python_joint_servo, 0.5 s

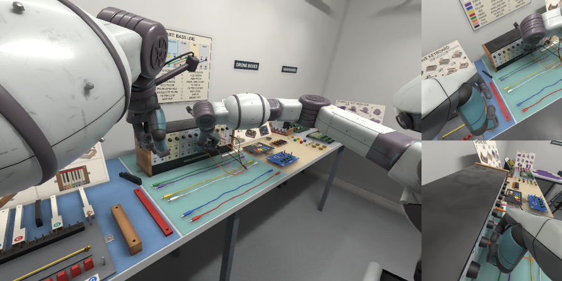R joints 136 24 -99 88 71 -104 158, 871 -90 61, 33 13 -93, 0 -99 -14, 0, tips 24 46 134, 27 68 137, 9 56 79. L joints 149 69 -85 120 97 -86 54, 616 262 239, -21 -16 -96, -98 6 21, 8, tips 24 -38 133, 26 -79 135, 9 -55 93. Torso joints 282. Base. Camera 226 441 450, 70 -62 -36, -64 -76 7
right.servo_j([2.375, 0.427, -1.736, 1.539, 1.237, -1.814, 2.758])
right.gripper.move(0.000)
right.move_thumb(0.024, 0.046, 0.134)
right.move_index(0.027, 0.068, 0.137)
right.move_middle(0.009, 0.056, 0.079)
left.servo_j([2.599, 1.204, -1.476, 2.095, 1.692, -1.502, 0.942])
left.gripper.move(0.008)
left.move_thumb(0.024, -0.038, 0.133)
left.move_index(0.026, -0.079, 0.135)
left.move_middle(0.009, -0.055, 0.093)
torso.move(0.282)
base.move(0.000, 0.000, 0.000)

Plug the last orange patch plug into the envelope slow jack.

right.servo_j([2.371, 0.414, -1.734, 1.501, 1.229, -1.806, 2.736])
right.move_thumb(0.029, 0.074, 0.115)
right.move_index(0.034, 0.041, 0.116)
right.move_middle(0.009, 0.055, 0.079)
left.servo_j([2.598, 1.203, -1.478, 2.092, 1.691, -1.501, 0.940])
